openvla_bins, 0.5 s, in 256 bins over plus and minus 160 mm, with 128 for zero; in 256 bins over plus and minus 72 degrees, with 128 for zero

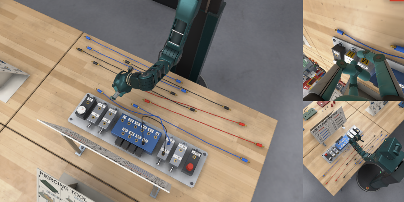R -185 -36 1289, -52 44 73, 59 80 -6, 30, tips 0 30 106, 17 10 152, -17 10 152. Base. Camera 1233, 2 -44 -90

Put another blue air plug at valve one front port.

82 114 168 179 121 124 50 128 128 128 128 128 128 128 128 128 128 128 128
